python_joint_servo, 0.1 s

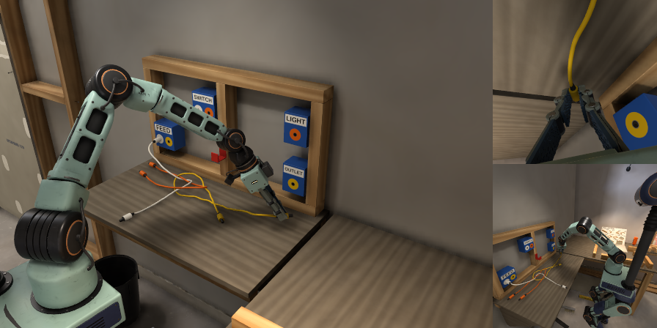R joints -31 47 -47 98 21 26 33, 640 -125 57, 33 -39 -86, 75 66 -1, 16. Torso joints 298. Camera -233 -777 776, 66 60 -45, 66 -75 -1
arm.servo_j([-0.549, 0.823, -0.822, 1.705, 0.360, 0.451, 0.579])
arm.gripper.move(0.016)
torso.move(0.298)

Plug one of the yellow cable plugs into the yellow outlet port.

arm.servo_j([-0.378, 0.722, -0.671, 1.745, 0.333, 0.361, 0.341])
arm.gripper.move(0.000)
